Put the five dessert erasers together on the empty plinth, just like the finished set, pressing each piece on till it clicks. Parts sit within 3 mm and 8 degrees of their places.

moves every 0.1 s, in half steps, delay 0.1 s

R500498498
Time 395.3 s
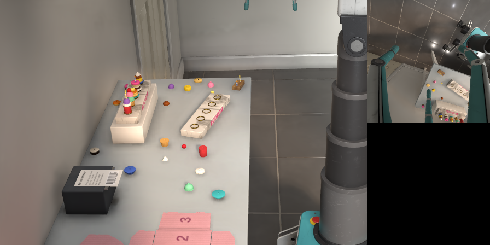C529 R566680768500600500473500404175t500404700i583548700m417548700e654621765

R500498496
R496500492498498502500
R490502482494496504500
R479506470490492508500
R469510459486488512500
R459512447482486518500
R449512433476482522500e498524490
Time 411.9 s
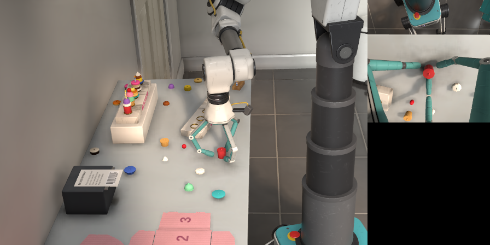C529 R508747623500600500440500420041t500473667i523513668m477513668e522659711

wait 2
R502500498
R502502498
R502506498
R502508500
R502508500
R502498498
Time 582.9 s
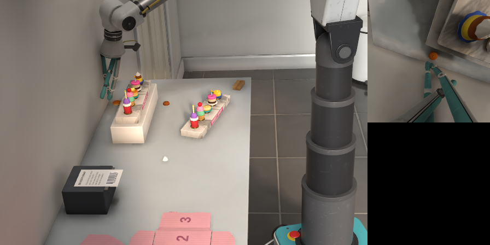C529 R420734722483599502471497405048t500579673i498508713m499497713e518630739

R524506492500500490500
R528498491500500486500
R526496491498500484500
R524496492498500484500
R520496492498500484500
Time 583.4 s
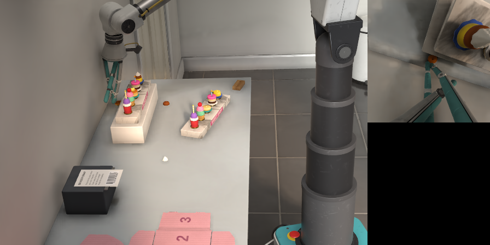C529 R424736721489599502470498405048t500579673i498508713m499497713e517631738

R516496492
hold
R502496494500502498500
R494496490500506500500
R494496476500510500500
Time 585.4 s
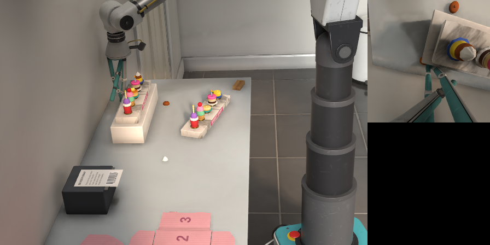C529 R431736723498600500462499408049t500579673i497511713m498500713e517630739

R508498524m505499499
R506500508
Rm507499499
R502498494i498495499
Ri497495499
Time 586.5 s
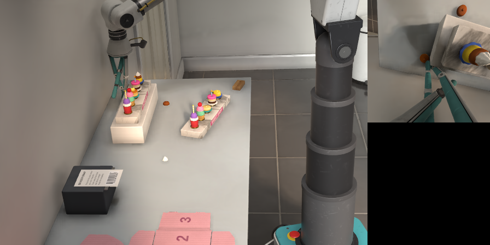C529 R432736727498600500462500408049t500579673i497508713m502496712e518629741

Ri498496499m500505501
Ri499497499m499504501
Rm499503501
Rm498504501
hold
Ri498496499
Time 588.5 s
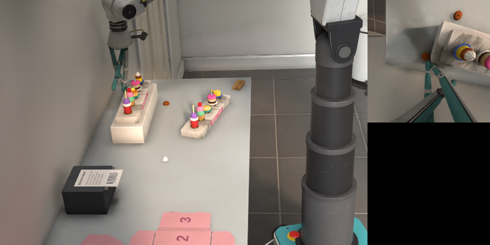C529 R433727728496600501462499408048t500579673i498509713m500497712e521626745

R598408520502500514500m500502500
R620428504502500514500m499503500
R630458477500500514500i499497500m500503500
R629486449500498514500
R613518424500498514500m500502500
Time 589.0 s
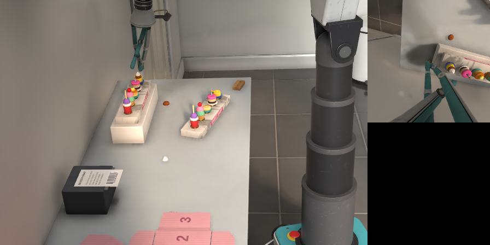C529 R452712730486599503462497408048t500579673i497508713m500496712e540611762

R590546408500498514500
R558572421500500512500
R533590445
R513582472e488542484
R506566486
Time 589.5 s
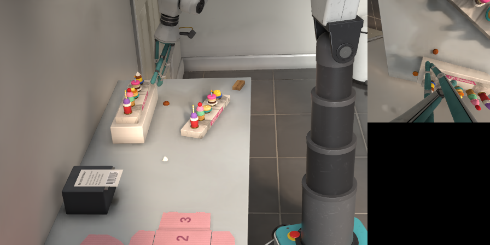C529 R465723716478598503463495407048t500579673i497508713m500496712e547611764

R502538496
R502518498
hold
hold
hold
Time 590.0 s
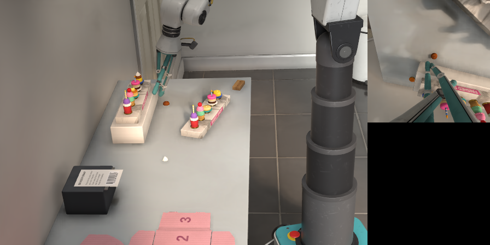C529 R465730716478598503463494407048t500579673i497508713m500496712e545616763

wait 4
R504512496
R506526496
R506534494
R506530494
R508518492
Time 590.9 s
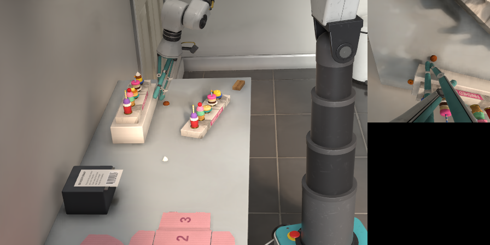C529 R466735715478598503463494407048t500579673i497508713m500496712e545619762

R510508490
R516500486
R520498482
R524498480
R526498479
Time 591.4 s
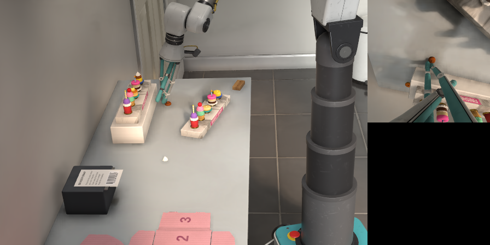C529 R468736713478598503463494407048t500579673i497508713m500496712e545619761

R526498479
R524498480
R514498488
R504498496
hold
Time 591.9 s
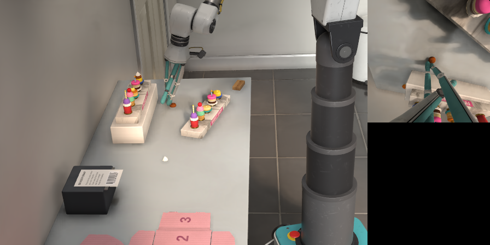C529 R472736710478597503463494407048t500579673i497508713m500496712e546620761

hold
hold
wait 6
R504486498
R508474498
R516454496
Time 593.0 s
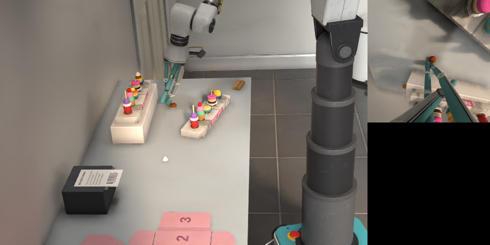C529 R472735710478598503463494407048t500579673i497508713m500496712e546619762

R528442495
R538432495
R546434493
R544446493
R540462493
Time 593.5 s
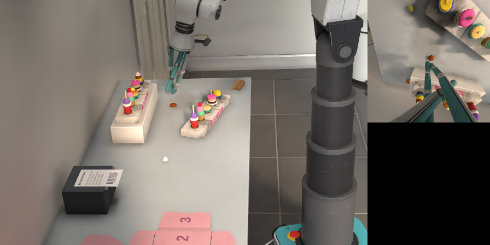C529 R477725710478597503463494407048t500579673i497508713m500496712e549612765

R526478495500500500500
hold
hold
hold
hold
Rt500492506i504500500m496505501
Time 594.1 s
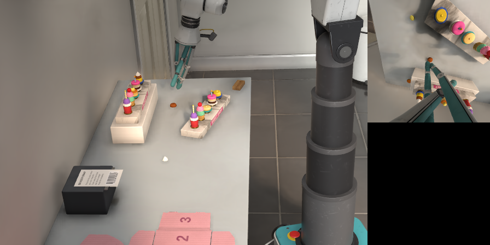C529 R481721709478597503463494407048t500579673i497508713m500496712e552608767

Rt500455529i526511502m475518503
Rt500409540i554525499m447534500
Rt500375526i567532491m435539492
Rt500383499i559529485m443534485
Rt500429488i535517487
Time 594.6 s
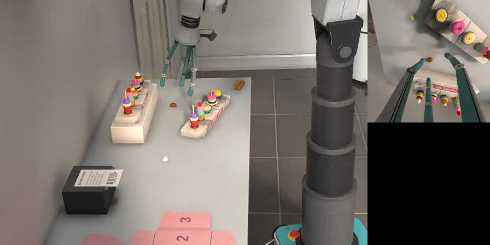C529 R481721709478597503463494407106t500459714i559536709m440534710e552608767

Rt500463488
hold
hold
Rt500504499i495497500m505497499
R504496498t500511499i490494500m510494499
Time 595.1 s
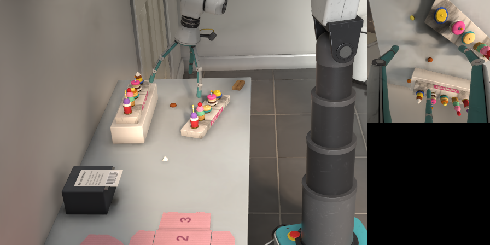C529 R481721709478597503463494407175t500404700i583548699m417548700e552608767

Rt500511500i490494500m509495500
R502494498t500512500i490494500m510494500
R502494498t500512500i490494500m511494500
R500494498500502500500t500512500i490494500m510494500
R496502496498512498500t500512500i490494500m510494500
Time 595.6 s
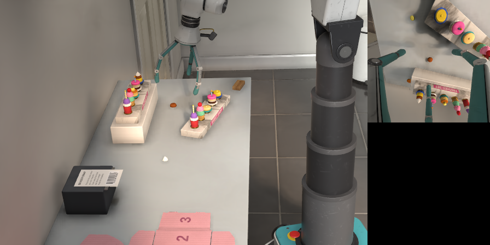C529 R481721709478597503463494407137t500425700i565538700m435538700e552608767

R490510496496526498500t500512500i490494500m510494500
R486516494496536496500t500512500i490494500m510494500
R486518496496542494500t500512500i490494500m510494500
R488518494496542494500t500512500i490494500m510494500
R488518496496542494500t500512500i490494500m510494500
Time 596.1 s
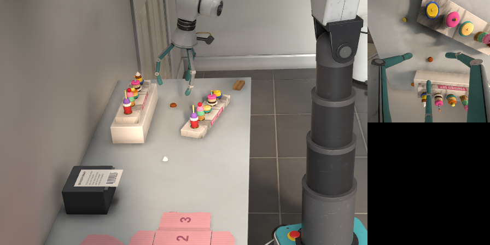C529 R479724709482598505443493418095t500447700i547527700m453527699e549613765

R490518494494542494500t500512497i490494500m510494500
R488520496494544494500t500512486i490494490m510494491
R490520496494544494500t500512476i490494480m511494481
R488520498496544496500t500512474i490494471m510494471
R492520496496542496500t500511483i491495479m509495478
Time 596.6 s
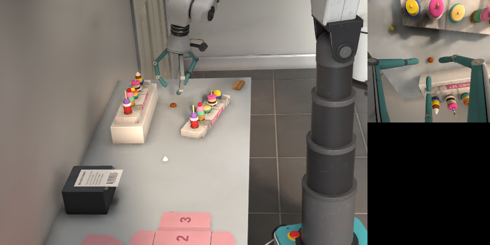C529 R477728708487599505423493436056t500467679i530517684m470517685e546617763

R492520498496542496500t500509493i491495489m508495488
R492520496494542494500t500507495i492496494m508496495
R492520498494544494500t500502500i498499500m502499500e488514490
R492520498494544494500t500505498i495497498m505497498
R494520498494542494500t500499502i501500502m499500501
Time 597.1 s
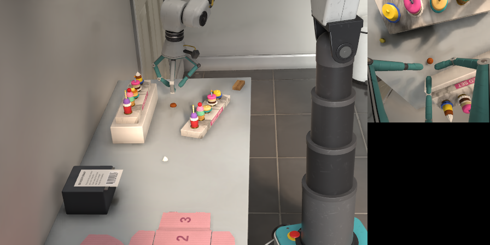C529 R475732708492600505408494462032t500478666i519511667m481511667e544622760

R494520498496542494500
R494520498496542496500
R496522498496542494500
R496522498494542494500
R496520500494542494500
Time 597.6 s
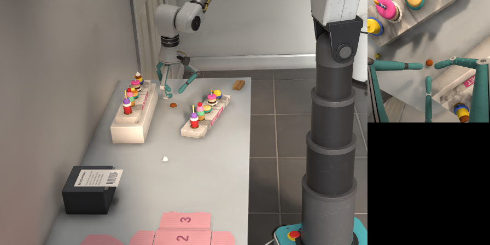C529 R474737708497600503401497490032t500478668i520511668m480511667e542626757

R498520498494542496500
R500514500496530498500
R502508498498518498500
hold
hold
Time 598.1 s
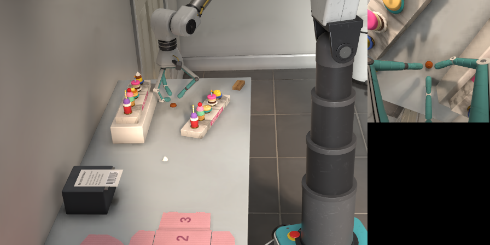C529 R474741708500600500401500512032t500478668i520511668m480511667e542629756

hold
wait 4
R504512498
R504528498
R504536498
R502534498t500503500i497499500m502499500
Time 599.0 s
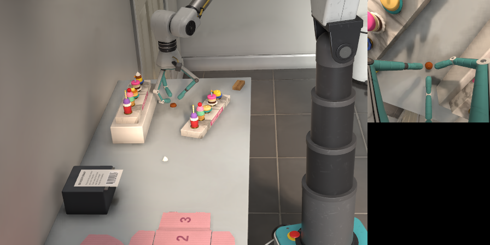C529 R474742708500600500401500513032t500478668i520511668m480511667e541630755

R502524500t500505500i495498500m504498500
R504518500t500505500i495498500m504498500
Rt500505500i496497500m504498500
Rt500505500i496497500m504498500
Rt500505500i496497500m504498500
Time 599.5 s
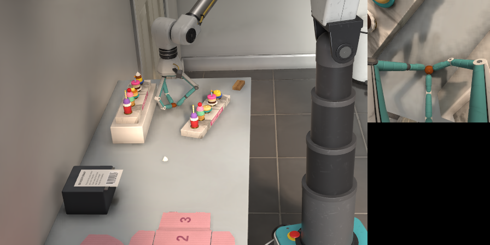C529 R474748708500600500401500513021t500484668i514509668m484509667e541633753

R502498498t500501500i499500500m501500500
Rt500502498i497498498m503498498
hold
R502490498500498500500
R504476498500496500500m503499499
R514460498500486500500
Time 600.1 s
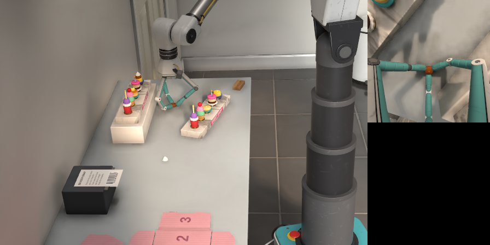C529 R474748708500600500401500513017t500486667i513507668m486508667e541633753

R532446497500472500500t500502500i497499499m502499499
R550440497500458500500m501499500
R562440497502452500500t500500501i499500501m501499501
R558450497500456500500t500504501i497498501m503498501
R540466497500470500500i497498501m504498501
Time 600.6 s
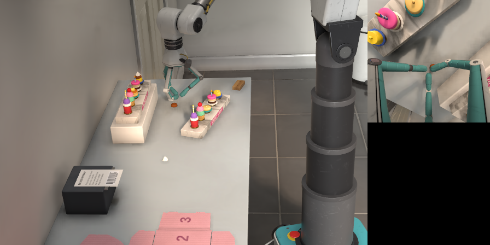C529 R481738707500600500400500490010t500489667i509505667m489506667e545623760

R520482498t500504500i496498500m504498500
Rt500505500i496498500m504498500
Ri496498500m504498500
Ri497498500m504498500
Ri498498498m502499498
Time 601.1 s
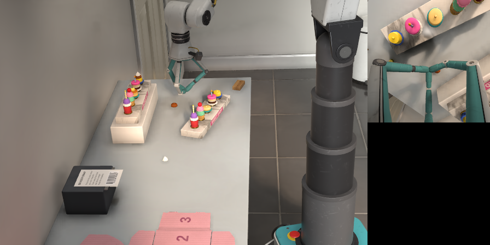C529 R484735707500600500402500481000t500496668i505503668m494504668e546621761

Rt500504497i496497497m504498497
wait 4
R502498498
hold
Rt500503498i496498498
R502498498t500502498
hold
hold
R490504498500510500500i497498498
R476510498500520500500
R462520499500534500500t500497499i501501499m499500499
R454526499500542500500t500488500i509505500m491504500
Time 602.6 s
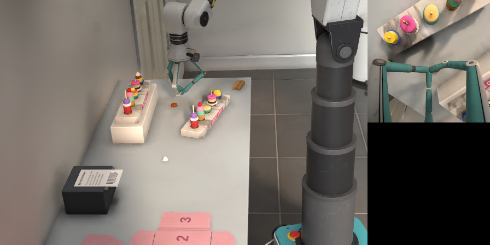C529 R481737707500600500401500489000t500494667i505504668m494504667e545624760

R454526499500542500500t500483500i514508500m487507500
R458522499500538500500i513507501m488507501
R472512501500526502500i507504500
R486506500t500499501i502501500
R496500500
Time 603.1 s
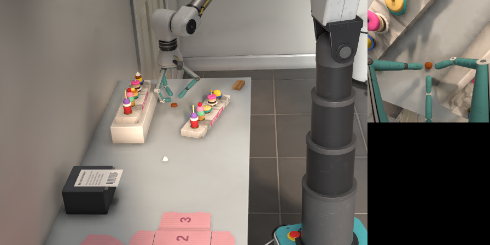C529 R474741708500600500401500511032t500477667i520512668m481511668e542629756

hold
hold
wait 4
R506504498
R510510498502500500500
R510518498
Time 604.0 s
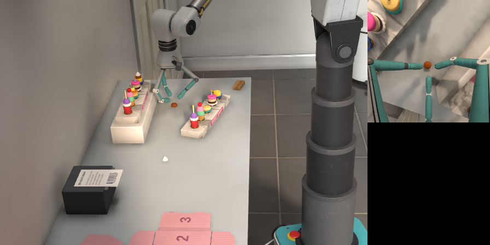C529 R474741708500600500401500513032t500477668i520512668m480511668e542630756

R506524498
R504526498
R502526500t500503500i497498500m503499500
R502520500500500500500t500505500i496497500m504497500
R502516498t500505500i496497500m504497500
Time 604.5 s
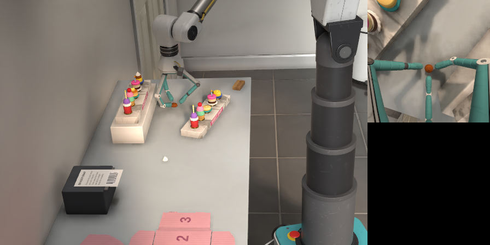C529 R474746708500600500401500513031t500478668i519511668m481511668e542632754

Rt500505500i495497500m504497500
Rt500505500i495497500m505498500
Rt500505500i495497500m505498500
Rt500501499i498499499m502500499
Rt500502498i496498497m503498497
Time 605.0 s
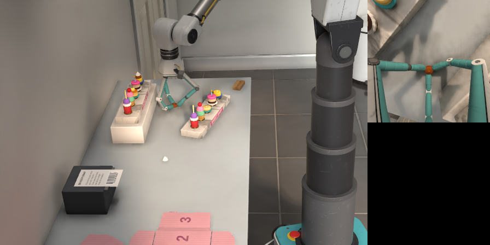C529 R474748708500600500401500513017t500486668i513508669m486508668e542633753

hold
R502498500t500502499i497498498
R502494500m503499499
R502488500
R502482498
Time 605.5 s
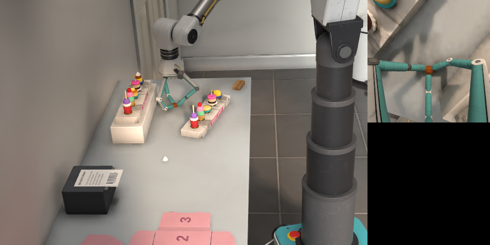C529 R474748708500600500401500513017t500486667i513507668m486507667e542633753

R508480498500496500500
R520482498500488500500i497499499
R538478497500476500500t500501500i498499500m502499500
R554472497500464500500t500501501i499500501m501500501
R554468497500464500500t500503501i497498501m503498501
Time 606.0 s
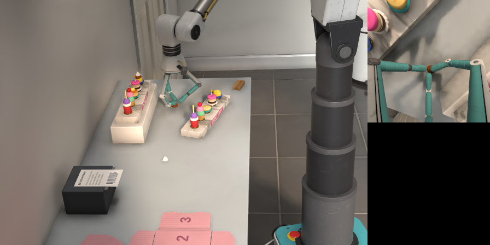C529 R478745708500600500400500505010t500488666i509505666m489506666e543631755

R538476497500474500500t500504501i497498501m503498501
Rt500505500i496498500m504498500
Rt500505500i496498500m504498500
Rt500505500i496498500m504498500
Rt500504500m504497500
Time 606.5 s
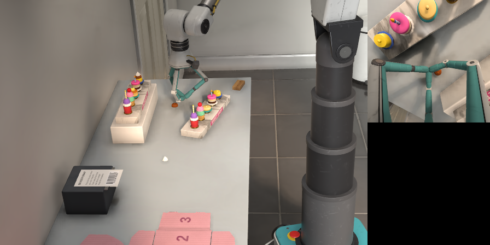C529 R483742707500600500400500491000t500494668i505503668m494504668e546626759

Rt500502498i497498498m503498498
Rt500503497i496497497m504497497
Ri495497497
Rm504498498
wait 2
R494498498500504500500
R484496498500508500500i496498498
R470494499500514500500t500498499i500500498m500500498
R462494501500516500500t500489500i508505499m492505499
R462494501500518500500t500484500i514508500m487508500
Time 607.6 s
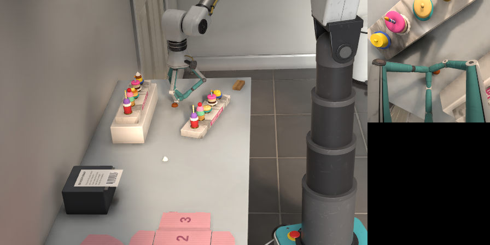C529 R480741707500600500400500496001t500493667i506503667m494503667e544627758

R468496499500516500500t500487501i513508501m488507501
R480496498
R490496498t500498500
hold
hold
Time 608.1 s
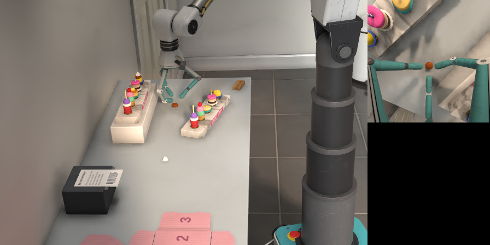C529 R475741708500600500400500504032t500478668i520512668m481511668e542629756

hold
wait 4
R502514498
R504530498
R504538498
R502534498
